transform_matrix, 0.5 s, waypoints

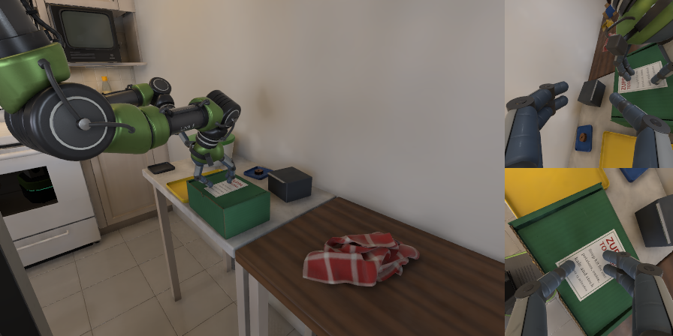R 458 95 117, 32 28 -91, 94 -23 26, 41, tips 0 -29 146, 12 28 147, -12 29 147. L 467 205 237, 72 -63 -31, -57 -28 -77, 60, tips 0 39 146, 12 -38 147, -12 -38 146. Base. Camera 250 -603 436, 39 85 -36, 91 -42 -2
right matrix: 0.136 0.939 0.317 0.458 0.933 -0.229 0.278 0.095 0.334 0.258 -0.907 0.117; gripper: 0.041; thumb: 0.000 -0.029 0.146; index: 0.012 0.028 0.147; middle: -0.012 0.029 0.147
left matrix: -0.398 -0.573 0.716 0.467 -0.728 -0.278 -0.627 0.205 0.558 -0.771 -0.307 0.237; gripper: 0.060; thumb: 0.000 0.039 0.146; index: 0.012 -0.038 0.147; middle: -0.012 -0.038 0.146
base: 0.000 0.000 0.000

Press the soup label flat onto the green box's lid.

right matrix: 0.135 0.939 0.315 0.532 0.934 -0.227 0.277 0.067 0.331 0.257 -0.908 0.129; thumb: 0.000 -0.030 0.146; index: 0.012 0.028 0.146; middle: -0.012 0.028 0.146
left matrix: -0.398 -0.574 0.716 0.468 -0.728 -0.277 -0.627 0.205 0.558 -0.771 -0.307 0.237; thumb: 0.000 0.040 0.146; middle: -0.012 -0.038 0.147
